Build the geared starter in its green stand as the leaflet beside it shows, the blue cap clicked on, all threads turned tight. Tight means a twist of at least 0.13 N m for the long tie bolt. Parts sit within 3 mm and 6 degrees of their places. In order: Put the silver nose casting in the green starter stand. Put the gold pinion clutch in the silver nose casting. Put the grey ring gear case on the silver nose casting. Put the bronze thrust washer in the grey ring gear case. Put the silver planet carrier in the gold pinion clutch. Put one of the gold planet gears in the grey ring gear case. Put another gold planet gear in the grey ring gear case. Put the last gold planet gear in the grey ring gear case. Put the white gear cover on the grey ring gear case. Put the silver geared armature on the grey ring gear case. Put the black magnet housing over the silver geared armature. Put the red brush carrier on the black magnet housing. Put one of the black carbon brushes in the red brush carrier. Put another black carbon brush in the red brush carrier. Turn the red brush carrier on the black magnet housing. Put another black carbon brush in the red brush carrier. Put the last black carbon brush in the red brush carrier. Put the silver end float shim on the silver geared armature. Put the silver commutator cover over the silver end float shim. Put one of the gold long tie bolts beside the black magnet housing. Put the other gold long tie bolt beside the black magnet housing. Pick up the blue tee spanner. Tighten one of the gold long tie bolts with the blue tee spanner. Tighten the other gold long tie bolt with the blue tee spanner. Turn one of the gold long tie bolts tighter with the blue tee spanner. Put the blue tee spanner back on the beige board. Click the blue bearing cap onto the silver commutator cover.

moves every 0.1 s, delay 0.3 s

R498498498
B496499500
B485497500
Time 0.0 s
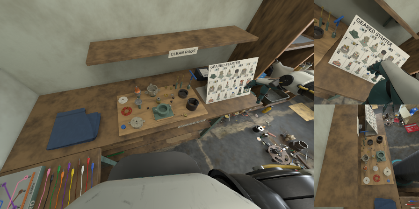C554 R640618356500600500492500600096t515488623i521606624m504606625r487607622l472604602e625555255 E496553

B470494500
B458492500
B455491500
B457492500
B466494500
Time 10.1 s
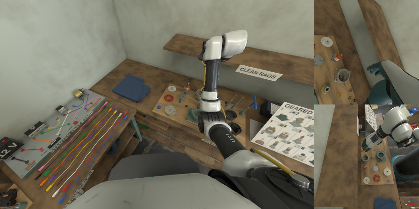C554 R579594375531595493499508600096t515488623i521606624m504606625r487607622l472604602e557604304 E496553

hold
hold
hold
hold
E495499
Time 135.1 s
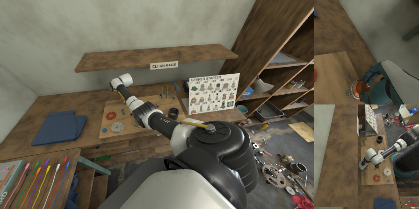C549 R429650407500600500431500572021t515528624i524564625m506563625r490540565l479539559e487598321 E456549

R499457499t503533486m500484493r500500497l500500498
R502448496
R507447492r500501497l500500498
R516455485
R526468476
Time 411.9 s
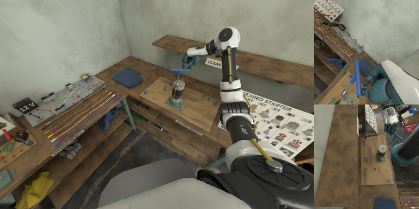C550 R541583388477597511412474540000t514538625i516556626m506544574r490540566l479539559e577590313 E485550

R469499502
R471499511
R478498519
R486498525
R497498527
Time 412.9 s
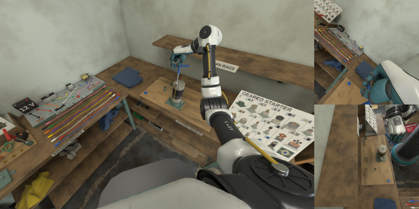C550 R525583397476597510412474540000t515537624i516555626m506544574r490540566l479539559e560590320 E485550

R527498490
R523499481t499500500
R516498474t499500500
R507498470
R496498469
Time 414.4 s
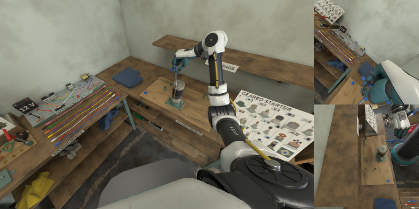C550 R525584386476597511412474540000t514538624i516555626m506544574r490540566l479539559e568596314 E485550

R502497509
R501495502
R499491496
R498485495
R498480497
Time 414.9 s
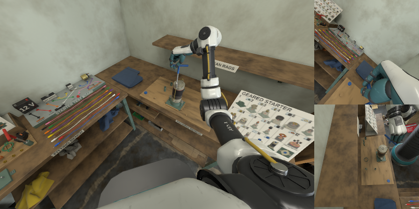C550 R524584395476597510412474540000t514538624i516555626m506544574r490540566l479539559e559591320 E485550

R498484498
hold
hold
hold
R503499499510489498500t501488500i499512499
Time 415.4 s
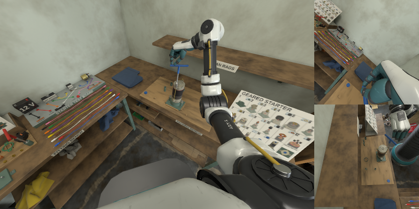C550 R523577394476597511412474540000t514538624i516556626m506544574r490540566l479539559e558588321 E485550

R507499500519478497500t501479500i499521499
R510500501524472496500i499518500
R509499501524472496500t500489500
R509500500524471496500
R509500500524471496500
R510500501524471496500
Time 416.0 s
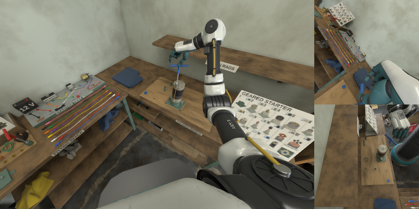C550 R526578395475594525405472512023t515521624i515574625m506544574r490540566l479539559e562587321 E485550

R510500502525471497500
R509500502525471497500
R509500502523473496500
R506499500515483497500
R501500499
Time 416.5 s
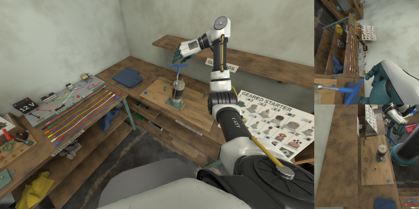C550 R530578397463580547412485455028t515517624i515576626m506544574r490540566l479539559e566583322 E485550

R499505498
R499510498
R500513498
R500513498500502500500
R498508495500512500500
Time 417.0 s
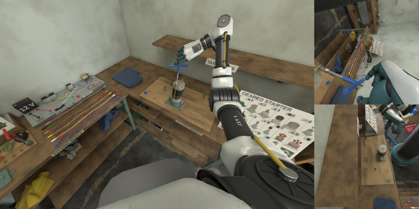C550 R532579398452570553426500433028t515517624i515576626m506544574r490540566l479539559e566580323 E485550

R496502490499523499500
R495497487494529496500
R494496487488531495500
R493496489484531495500
R494498491483532496500
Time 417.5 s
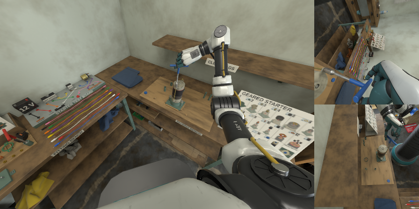C550 R533585397462571559416500445028t515517624i515576626m506544574r490540566l479539559e570589317 E485550

R496497494488531498500
R497498496495531500500
R498498497497531500500
R498498498494531502500
R498497501486531505500
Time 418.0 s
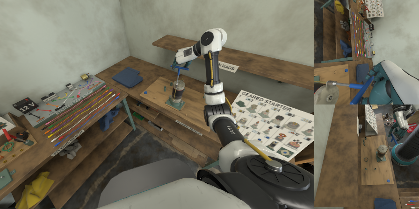C550 R532584392498586551400500496028t515517624i515576626m506544574r490540566l479539559e563596316 E485550

R498497503478531510500
R500497504474531515500
R502497503475532519500
R503497502478531521500
R503498500480531523500
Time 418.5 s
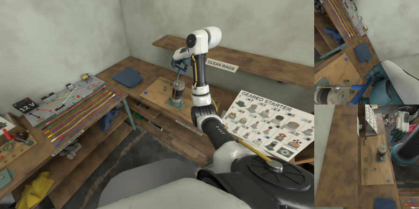C550 R532585392515595529412499548028t515517624i515576626m506544574r490540566l479539559e550597318 E485550

R503498499483531526500
R503499499486532526500
R502499498492531518500
R500498498497531510500
R499498497500531509500
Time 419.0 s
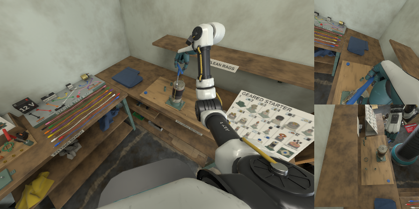C550 R532585392476596489455499589028t515517624i515576626m506544574r490540566l479539559e559594318 E485550

R499499497500529513500
R500499497500519510500
hold
R500498499500501501500
hold
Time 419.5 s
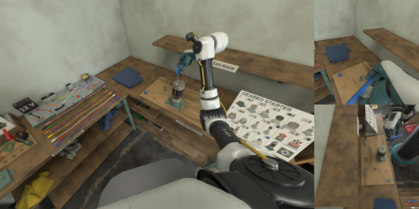C550 R532584392454589502502499600028t515517624i515576626m506544574r490540566l479539559e561602312 E485550

Rt501501500
hold
R499498498500505500500
R499498498500513500500
R498498497500519500500
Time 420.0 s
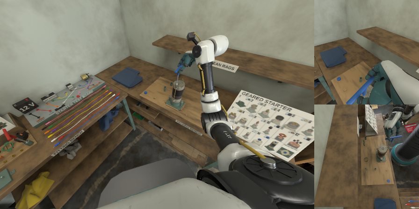C550 R532585392450587505509500600028t515517624i515576626m506544574r490540566l479539559e562603311 E485550

R498498497500521499500
R498498497501522502500
R499499497503522507500
R500500497504517509500
R500499497503509505500
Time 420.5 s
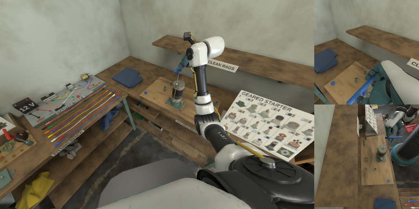C550 R532584392452586515530500595028t515517624i515576626m506544574r490540566l479539559e554606311 E485550

hold
R499498499
hold
R499498499500501500500
R499498498501508501500
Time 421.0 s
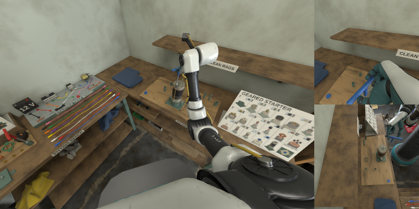C550 R532585392450581530552500586028t515517624i515576626m506544574r490540566l479539559e548610308 E485550

R498498497502516503500
R497499496502521502500i500500499
R497498497501522501500
R497498498500522500500
R497498498500521500500
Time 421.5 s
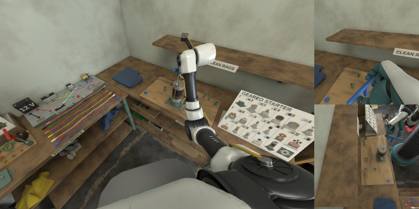C550 R533584392452580536560500580028t515517624i515576626m506544574r490540566l479539559e543611307 E485550

R498499498500514499500
Ri499500501
hold
hold
hold
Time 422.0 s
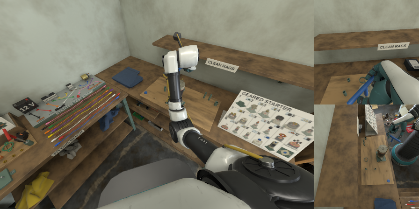C550 R533584392467579551583500555028t515517624i515576625m506544574r490540566l479539559e527611305 E485550

R498498498500508500500
R497498498500517501500i500499500
R496498498500521500500
R497498498500522500500
R498498498500522500500
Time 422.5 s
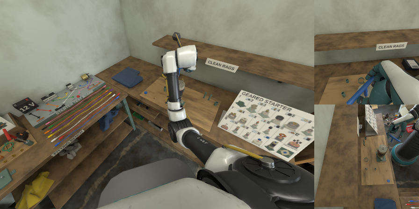C550 R533585392469579552586499552028t515517624i515577626m506544574r490540566l479539559e525610305 E485550

R498498498501521500500
R498498498501513500500t502500500i501499499
R498498498500505500500
R500498499500501500500
hold
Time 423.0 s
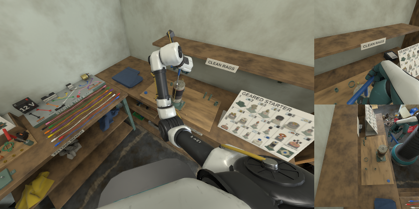C550 R533584392490579560599500517028t514517624i515577626m506544574r490540566l479539559e515606305 E485550

hold
Ri499500500
R498498498500505500500t502501500
R498498498500513500500i499501501
R497498499500519500500
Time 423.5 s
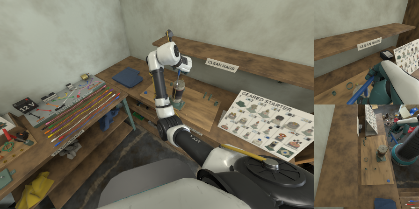C550 R533584392493579561599500512028t515517624i516576625m506544574r490540566l479539559e514606306 E485550

R497499499500521500500
R497499498504522499500
R497499497511522498500i500499500
R497500497513517497500
hold
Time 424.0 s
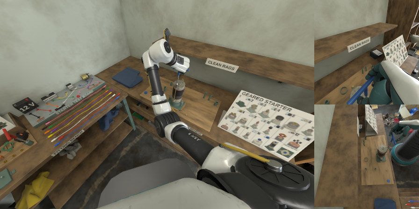C550 R533584392511578561598499483028t515517624i515577626m506544574r490540566l479539559e510601308 E485550

Rt502501500
Ri500499499
R500498499i500498499
hold
hold
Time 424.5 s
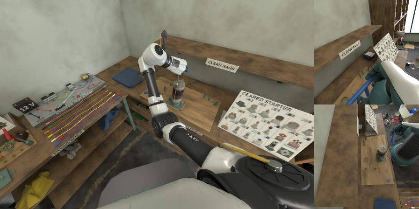C550 R533584392523570567595499468028t515517624i515577626m506544574r490540566l479539559e509601307 E485550

R499498499500507500500
R498498499501512500500i499500500
R498498499501510500500
hold
Rt501502500i500500501
R500498498
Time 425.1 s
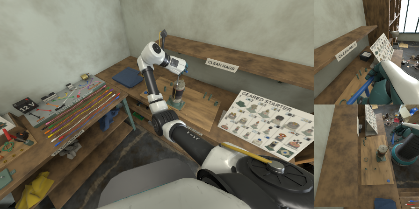C550 R533584392530570565591500459028t515517624i515576625m506544574r490540566l479539559e508599308 E485550

hold
R500498499497494501500
R501498499493483503500
R502491499493480503500
R501479498t500499500
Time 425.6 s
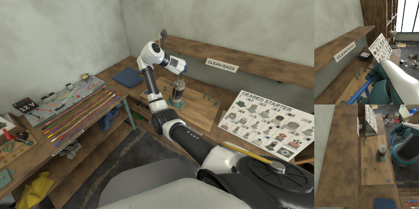C550 R533584392530570565591500458028t515517624i515577626m506544574r490540566l479539559e508598309 E485550

R499475498
R498484498500500500500t499499500
hold
hold
R499498499
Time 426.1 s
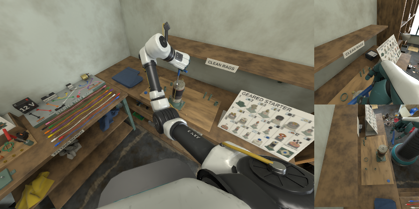C550 R533578392515576564597500477027t516518624i515576626m506544574r490540566l479539559e509597310 E485550

hold
hold
R499498498
R499498498500497500500
R501498498500486500500
R502499498500473499500
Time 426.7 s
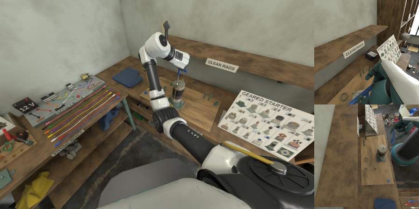C550 R533578392515576563597500477027t515518624i515576626m506544574r490540566l479539559e509597310 E485550

R503498498500465499500
R504498498499464500500
R503498499499464500500
R502498501500464499500
R502498501500464499500
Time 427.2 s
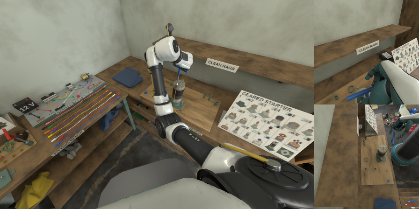C550 R533578392491576564599500514027t515518624i515576626m506544574r490540566l479539559e512603307 E485550

R502498501500464500500
R502498500499464500500
R501498500498464498500
R500497501496464493500
R498497502494464489500
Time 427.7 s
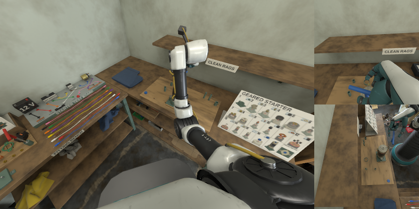C550 R533578392456577546572499570027t515518624i515576626m506544574r490540566l479539559e533609309 E485550

R498497502495464490500
R498498502498464494500
R499498502499464492500
R499497501500464487500
R497496501502464489500
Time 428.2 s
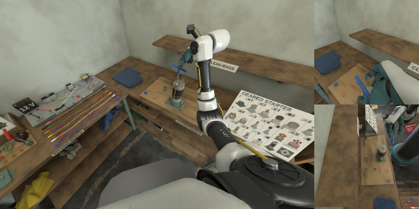C550 R532578392449586509517500599027t515518624i515576626m506544574r490540566l479539559e557602313 E485550

R496497501503465493500
R496498500508465486500
R495497497516465476500
R493497495523464471500
R494498494527465473500
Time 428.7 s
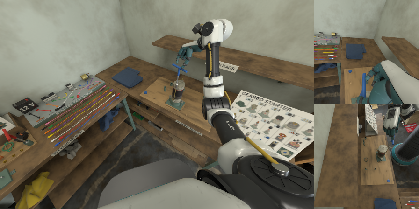C550 R532578392467593484456499590027t515518624i515576626m506544574r490540566l479539559e561590320 E485550

R496499493531464476500
R498500493531464481500
R500499495521464490500
R502500497509466496500
R502505499502478500500
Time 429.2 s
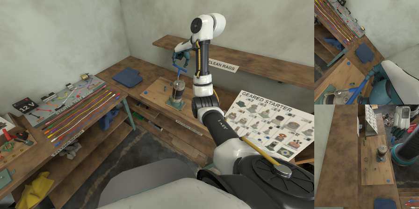C550 R532578391511597523411499546027t515518624i515576626m506544574r490540566l479539559e551590322 E485550

R499511499500491501500
R498514498
R498511498500502500500
R499507499500512500500
R498502499499523500500
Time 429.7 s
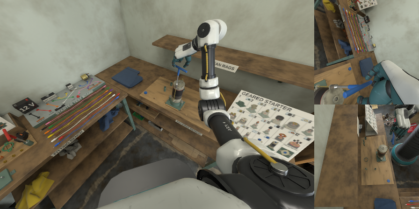C550 R532582391503592538400500509027t515518624i515576626m506544574r490540566l479539559e557592320 E485550

R498498500491530503500
R498497502483532508500
R500497504477531513500
R502498503476531516500i500500499
R503498502477531520500
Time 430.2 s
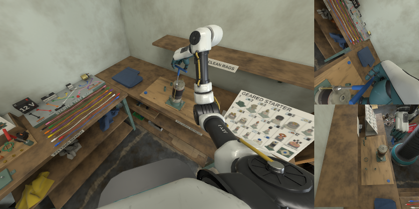C550 R532584392511596524411499545027t515517624i515576626m506544574r490540566l479539559e552595319 E485550

R503498501480529521500
R502498499487519515500t502501500
R500497498495508506500
Rt503501500
hold
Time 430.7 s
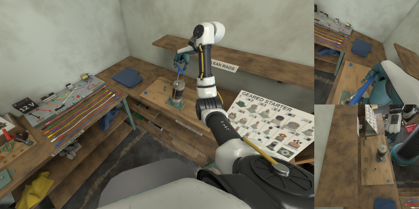C550 R532585392485598489440500580028t513517624i515576625m506544574r490540566l479539559e555591321 E485550

hold
Rt504501500
R500498499498505504500
R501498499494513511500
R502498498493519513500t504501500i500499501
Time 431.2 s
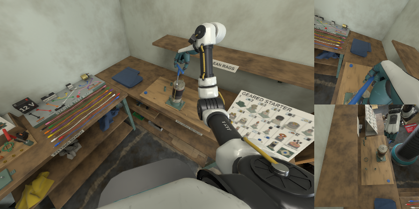C550 R532585392482598488443500582028t514517624i515577625m506544574r490540566l479539559e556591320 E485550

R501498498495522510500
R500498497498522505500
R499498497499522501500t504502500
R498498497500518500500
R498498498t505502500i499498499
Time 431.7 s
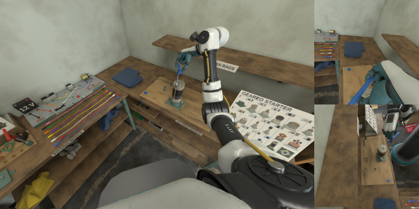C550 R532585392465593488466500594029t514517624i515577626m506544574r490540566l479539559e561594317 E485550

hold
hold
hold
hold
Rt505503500
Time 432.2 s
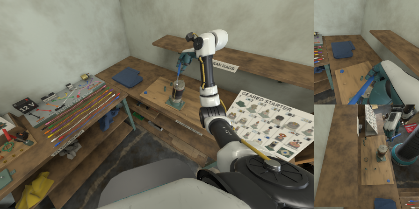C550 R532585392462592495484499599028t514517624i515577625m506544574r490540566l479539559e560598315 E485550

hold
R499498499500502500500
R499498498500508502500
R499498498499516504500t505503500
R500498497500521508500i499498500
R500498497500522510500
